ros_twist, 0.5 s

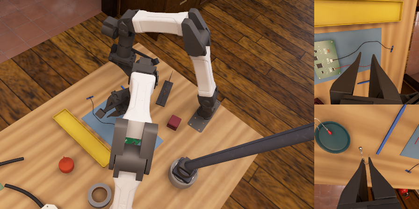R 406 -215 59, 0 16 -99, -38 91 14, 9. L 325 25 126, 37 11 -92, 88 -36 32, 22. Camera 19 404 907, 20 -54 -82, -82 -55 17

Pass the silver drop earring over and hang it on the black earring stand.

right_twist: {linear: {x: -0.137, y: 0.173, z: 0.057}, angular: {x: 0.76, y: 0.30, z: 0.03}}
right_gripper: {position: 0.004}
left_twist: {linear: {x: -0.085, y: -0.104, z: -0.003}, angular: {x: 0.28, y: -0.11, z: -0.92}}
left_gripper: {position: 0.022}
